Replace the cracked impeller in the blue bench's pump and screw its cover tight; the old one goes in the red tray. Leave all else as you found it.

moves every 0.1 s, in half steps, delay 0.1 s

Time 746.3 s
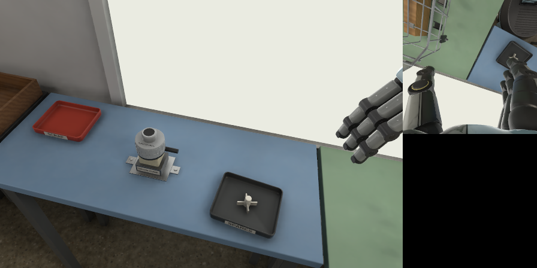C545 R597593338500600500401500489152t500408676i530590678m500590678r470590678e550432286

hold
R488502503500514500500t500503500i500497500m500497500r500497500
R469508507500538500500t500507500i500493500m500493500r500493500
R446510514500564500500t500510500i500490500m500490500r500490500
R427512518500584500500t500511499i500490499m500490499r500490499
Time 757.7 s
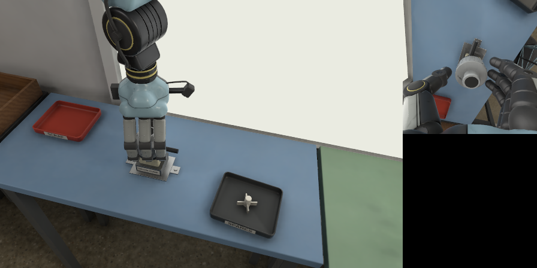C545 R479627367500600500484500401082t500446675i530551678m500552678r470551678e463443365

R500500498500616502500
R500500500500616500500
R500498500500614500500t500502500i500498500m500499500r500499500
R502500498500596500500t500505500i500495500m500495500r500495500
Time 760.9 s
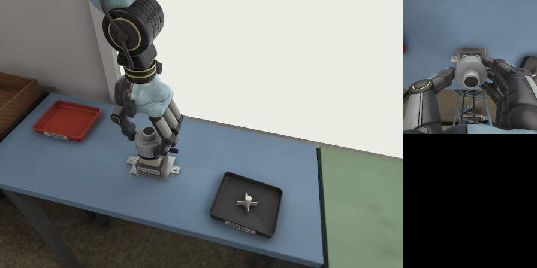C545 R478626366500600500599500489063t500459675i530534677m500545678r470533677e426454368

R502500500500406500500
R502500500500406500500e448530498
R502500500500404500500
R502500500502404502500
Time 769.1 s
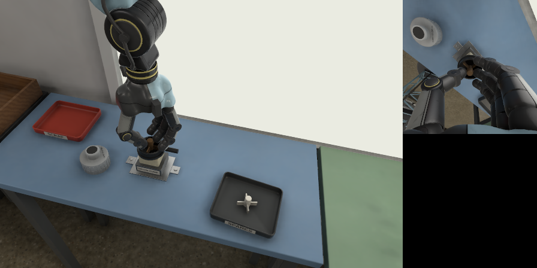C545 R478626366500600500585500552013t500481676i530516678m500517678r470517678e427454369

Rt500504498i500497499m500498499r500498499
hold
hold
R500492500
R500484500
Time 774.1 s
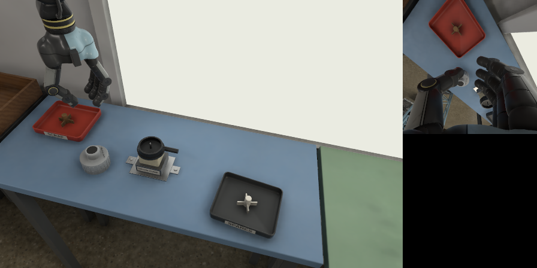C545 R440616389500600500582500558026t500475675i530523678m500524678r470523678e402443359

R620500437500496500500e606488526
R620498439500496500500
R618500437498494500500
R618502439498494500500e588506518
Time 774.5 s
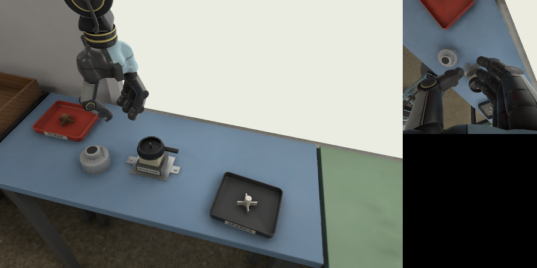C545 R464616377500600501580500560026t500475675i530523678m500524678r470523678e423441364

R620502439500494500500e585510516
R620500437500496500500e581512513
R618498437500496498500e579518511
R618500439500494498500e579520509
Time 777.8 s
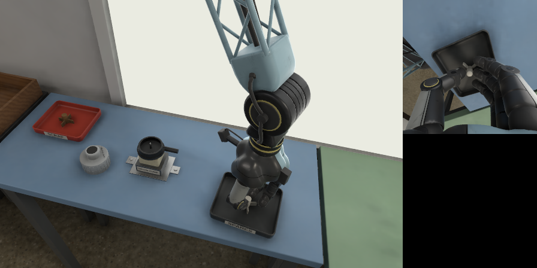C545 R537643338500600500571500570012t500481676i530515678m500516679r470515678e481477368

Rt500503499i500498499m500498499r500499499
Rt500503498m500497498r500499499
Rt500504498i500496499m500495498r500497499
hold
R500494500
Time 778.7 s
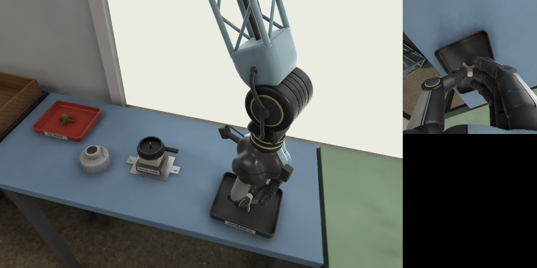C545 R537639338500600500571500570011t500482675i530511677m500516678r470512677e481475368

R483392508e462400494
R457388523e440392493
R419416541e416408496
R389454554e401436501
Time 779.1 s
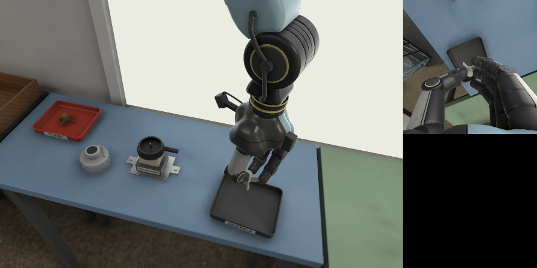C545 R529617342501600501571499570011t500482675i530511677m500516678r470512677e469452367

R372482562e395460504
R370496564e395472504
R368502563e397476500
R370502562500500502500e406476495
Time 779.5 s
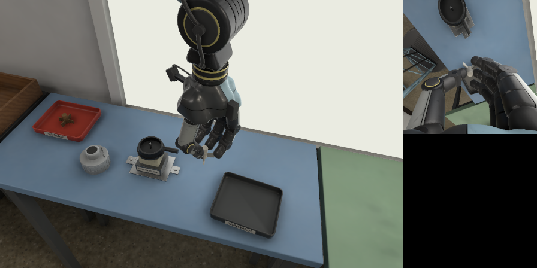C545 R503615354501600500571500570011t500482675i530511677m500516678r470512677e448445367

R370500562
R387502553
R417508541
R453512523
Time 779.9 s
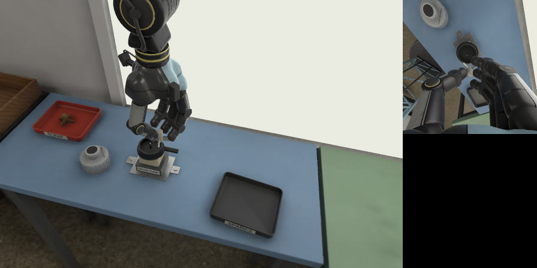C545 R481616365500600500571500570011t500482675i530511677m500516678r470512677e433442365

R481516510
R494514503
hold
hold
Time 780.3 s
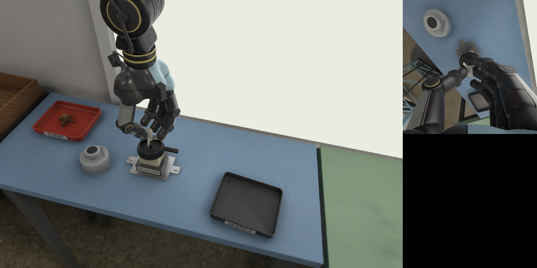C545 R478618366500600500571500570011t500482675i530511677m500516678r470512677e431444366

hold
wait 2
R500502500
R500506500
R500510500
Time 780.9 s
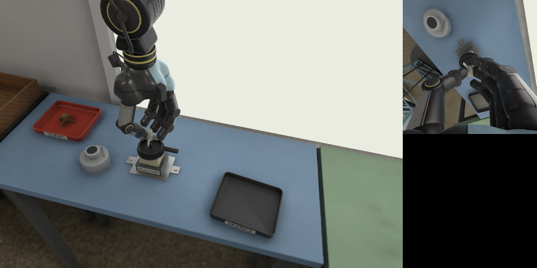C545 R478619366500600500571500570011t500482675i530511677m500516678r470512677e432444366

R502512500
R502512500
R502512500
R500512502
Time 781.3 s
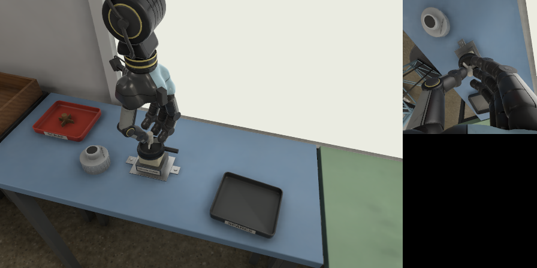C545 R479621366500600500571500570011t500482675i530511677m500516678r470512677e432447367

R500512500
R500512500
R500512498
R498512500
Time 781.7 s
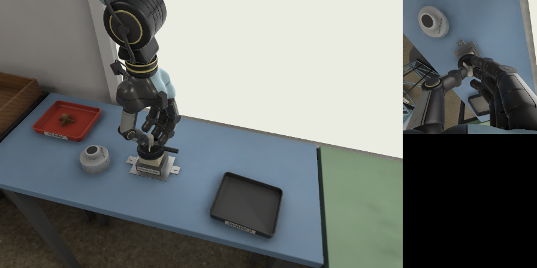C545 R479624366500600500571500570011t500482675i530511677m500516678r470512677e432449368

R498512498
R498510500
R500512500
R500510500
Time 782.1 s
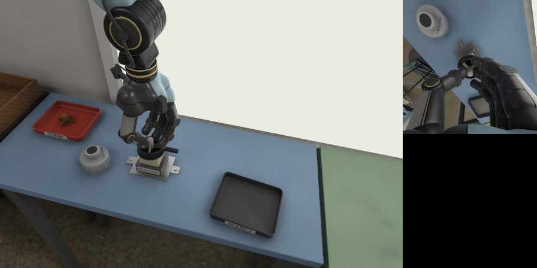C545 R478626366500600500571500570011t500482675i530511677m500516678r470512677e432451368

hold
hold
R500500500
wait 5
Rt500501500m500497499
Rt500501500m500499500
Rt500499500i500501500m500501500r500501500
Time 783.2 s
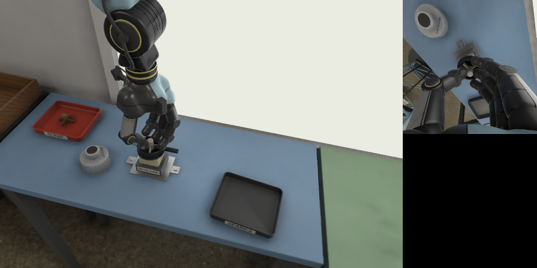C545 R478627366500600500571500570014t500481675i530512677m500517678r470513677e432452369

hold
Rt500499500i500502500m500501500r500502500
Rt500498500i500502500m500502500r500502500
Rt500497500i500503500m500503500r500503500
hold
Ri500505501r500504501
Ri500506501r500504501
R500496500t500498501i500507501m500502500r500506501
R500488500t500494501i500509501m500506500r500508501
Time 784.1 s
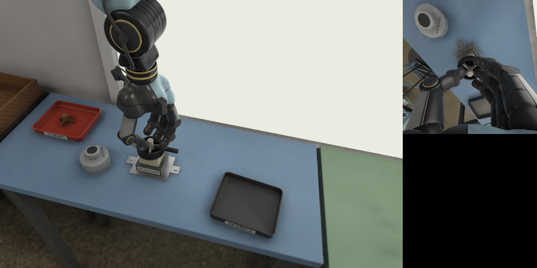C545 R478627366500600500571500570019t500478675i530518678m500520678r470518678e432452369

R500476500t500491500i500510500m500509500r500511500
R500464500t500488500i500512500m500511500r500512500
R488456499500488500500t500488500i500512500m500511500r500512500
R468454498500462500500t500487500i500512500m500512500r500512500
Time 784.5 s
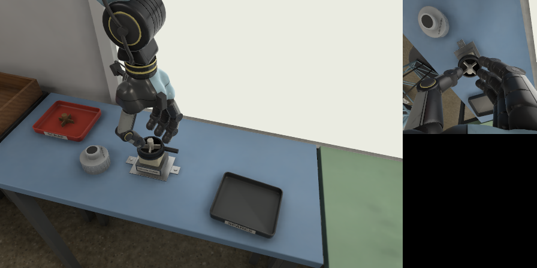C545 R478621366500600500571500570038t500469676i530529678m500530678r470530678e431446367

R444462500500440500500t500487500i500512500m500512500r500512500
R428480500500428500500t500487500i500512500m500512500r500512500
R419496501500424500500t500487500i500512500m500512500r500512500
R420504499498424500500t500488500i500512500m500512500r500512500
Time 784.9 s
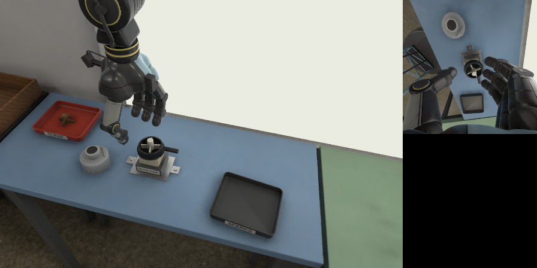C545 R467615366500600501536500593066t500455676i530544678m500544678r470544678e417441363

R418506499500426500500
R418506499500426500500
R424516499500424500500e404526475
R436534501500424500500e410548482
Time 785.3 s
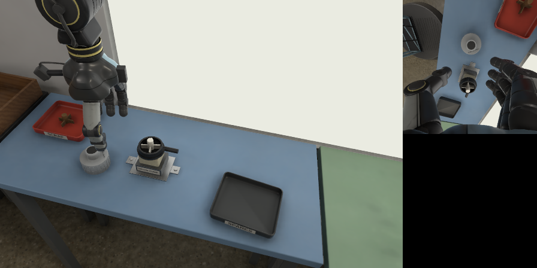C545 R450616366500600500484500599085t500446676i530553678m500553678r470553678e400444358

R454550499500428500500t500499500
R474552499500434500500
R492542499502450500500
R500530500502474500500
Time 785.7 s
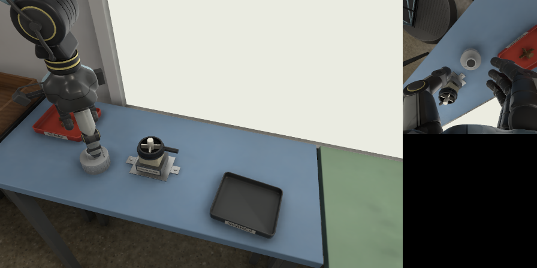C545 R442626366500600499440501580086t500445676i530553678m500554678r470553678e387456356

R500518500
R500508500500500500500
hold
hold
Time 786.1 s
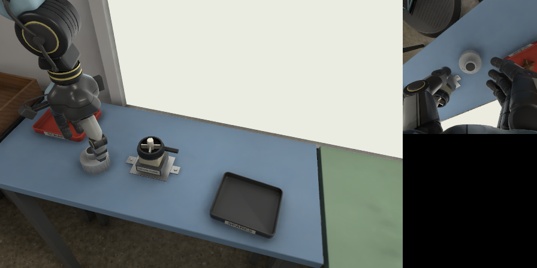C545 R442629366500600500434500575086t500445676i530553678m500554678r470553678e386459357

R500500500
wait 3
R500518500
R500536500
R500556498
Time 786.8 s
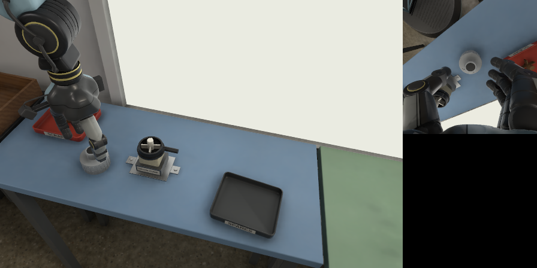C545 R442631366500600500434500576086t500445676i530553678m500554678r470553678e386463357

R500562498t500502500i500499500m500499500r500498500
R500556498t500505500i500495500m500495500r500495500
R500540500t500508500i500492500m500492500r500491500
R500524500t500511500i500489500m500489500r500489500
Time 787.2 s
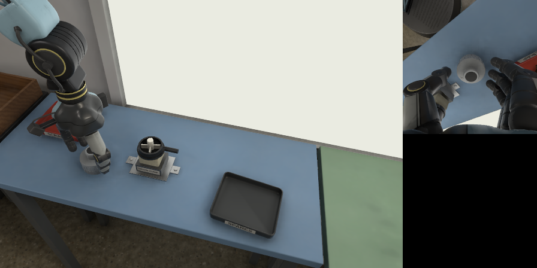C545 R442642366500600500435500576081t500447676i530551678m500551678r470551678e386473359

R500514498t500512500i500488500m500488500r500488500
R500508498t500512500i500488500m500488500r500489500
Rt500504499i500498499m500498499r500499499
Rt500513498i500497499m500493499r500497499
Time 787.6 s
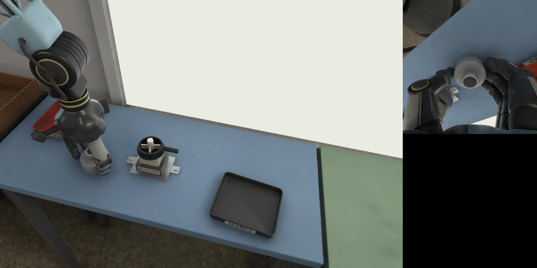C545 R442645366500600500434500576065t500456676i530538679m500544679r470538678e385475359

Rt500522494i500494498m500487497r500493498
Rt500524494i500492498m500485497r500491498
Rt500525493i500489498m500478496r500488498
Rm500475496r500488498
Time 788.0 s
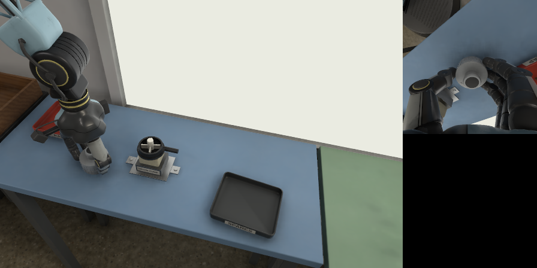C545 R442645366500600500434500576063t500460675i530534677m500546678r470535677e385476359

R500494502
R500480500
R500458500
R500434500
R502414502
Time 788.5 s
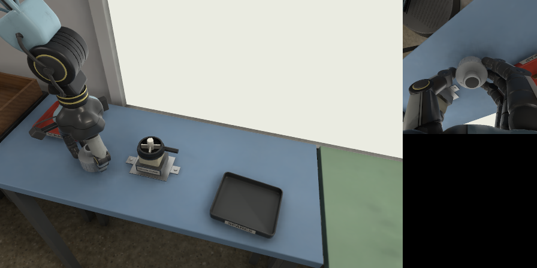C545 R442640366500600500434500576063t500460675i530533677m500546678r470535677e385468358

R506398501
R522398501
R548408500
R581434499
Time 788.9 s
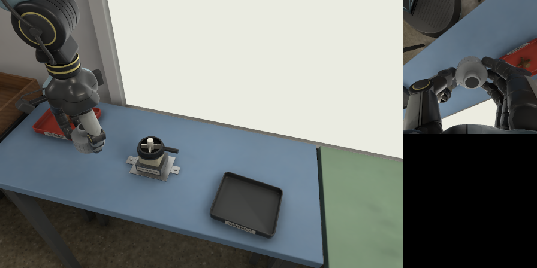C545 R445620366500600501434500576063t500460675i530533677m500546678r470535677e388449355

R603466500
R613490499
R617500499
R601508500
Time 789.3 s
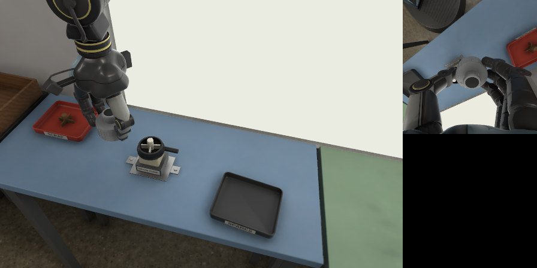C545 R465614366500600500434500576063t500460675i530533677m500546678r470535677e403449361

R576518501
R542526499
R518524500e509532511
R504516498
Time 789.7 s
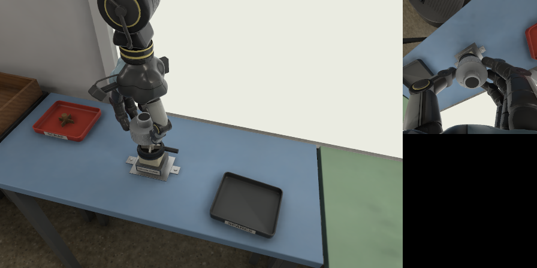C545 R478617366500600500435500576063t500460675i530533677m500546678r470535677e411455366

R500508498
R500502500
hold
hold
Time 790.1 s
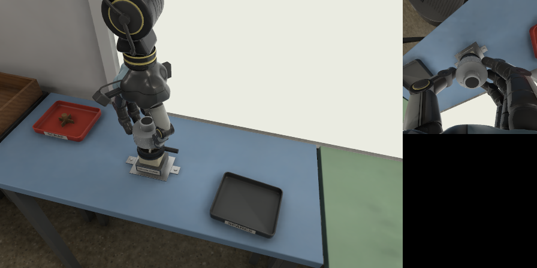C545 R478619366500600500435500576063t500460675i530533677m500546678r470535677e411456366

hold
R502512500502500500500
R504522498504500502500
R504526498
R502522498
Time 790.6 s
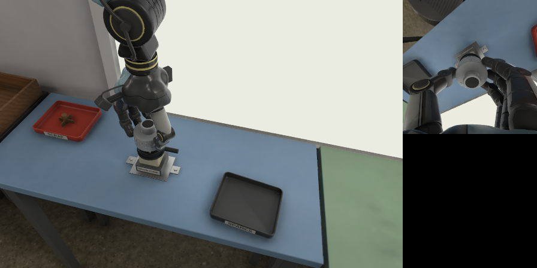C545 R479622366499600501435498576063t500460675i530533677m500546678r470535677e412459367

R500518500
R500514500
R500512500
R500512498
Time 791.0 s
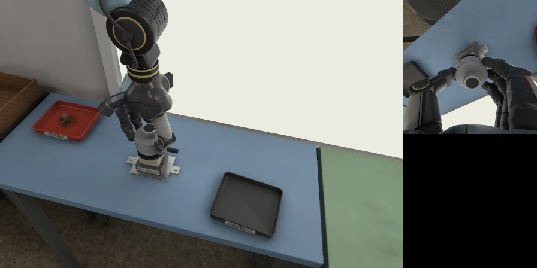C545 R479625366499600501435498576062t500460675i530533677m500546678r470535677e412462368

R500512498
hold
hold
hold
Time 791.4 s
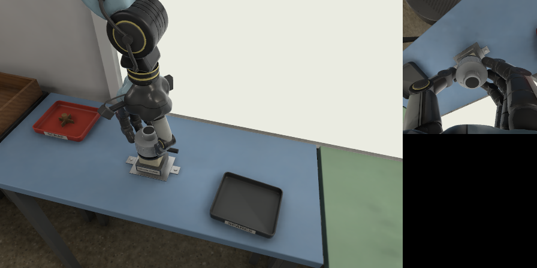C545 R479626365499600501434498576063t500460675i530533677m500546678r470535677e413463368

R500504502500516500500
R500504502500534500500
R500504500500554500500
R498504500500570500500
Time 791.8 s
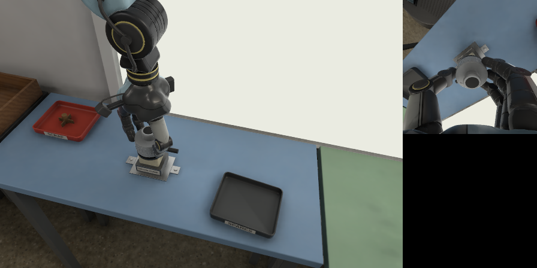C545 R479626365499600502451498587062t500460675i530533677m500546678r470535677e415461368

R498504502498586500500e544474503
R498504502498596502500
R498504502500600502500
R500504502500602500500
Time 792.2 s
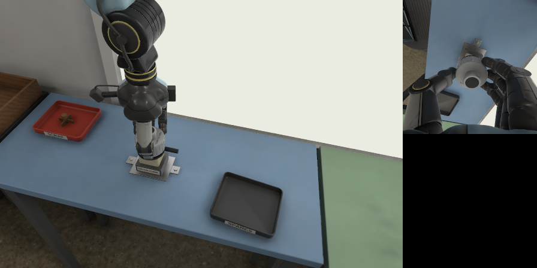C545 R478626365500600502511498599062t500460675i530533677m500546678r470534677e425455369

R500504502500602500500
R500504502500602502500
R500504502500604502500
R500502504500608502500
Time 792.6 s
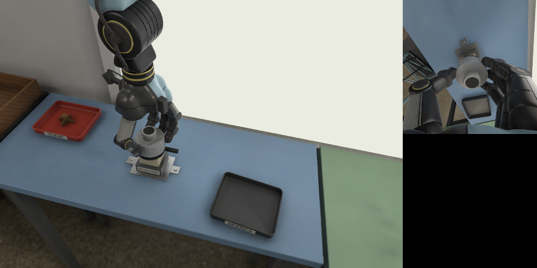C545 R478626366501600501573498568062t500460675i530533677m500546678r470534677e438449368

R500502504500612502500
R502502504500616502500e621476484
R502502504500618502500
R504502504500620502500
